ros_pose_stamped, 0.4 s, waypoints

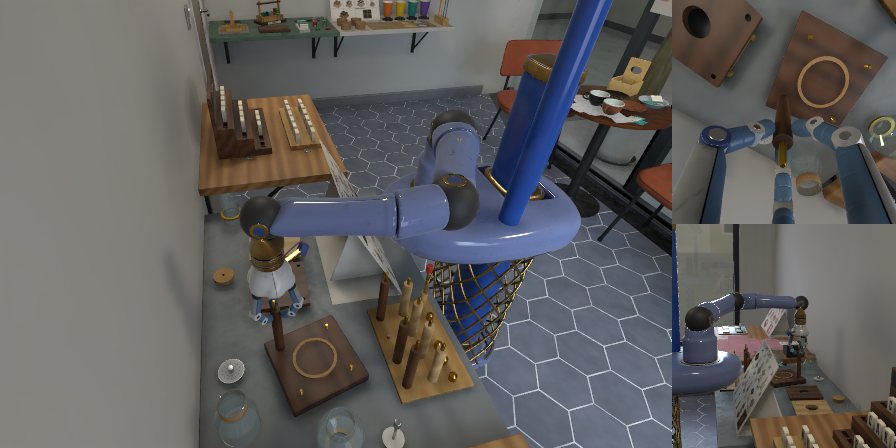R 533 278 162, -1 0 -100, -16 99 0, 22, tips 0 -20 145, 16 9 145, -17 8 145. Base. Camera 522 784 815, -17 -75 -64, -98 20 2
pose: {position: {x: 0.5329, y: 0.2776, z: 0.1618}, orientation: {x: 0.078, y: -0.997, z: 0.000, w: 0.004}}
gripper: {position: 0.0219}
thumb: {thumb_x: 0.0000, thumb_y: -0.0198, thumb_z: 0.1448}
index: {index_x: 0.0161, index_y: 0.0087, index_z: 0.1449}
middle: {middle_x: -0.0170, middle_y: 0.0081, middle_z: 0.1451}
base: {forward: 0.0000, left: 0.0000, turn_left: 0.000}

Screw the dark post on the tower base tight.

pose: {position: {x: 0.5322, y: 0.2778, z: 0.1622}, orientation: {x: 0.503, y: -0.864, z: 0.000, w: 0.004}}
gripper: {position: 0.0245}
thumb: {thumb_x: 0.0000, thumb_y: -0.0213, thumb_z: 0.1469}
index: {index_x: 0.0184, index_y: 0.0105, index_z: 0.1469}
middle: {middle_x: -0.0182, middle_y: 0.0109, middle_z: 0.1471}
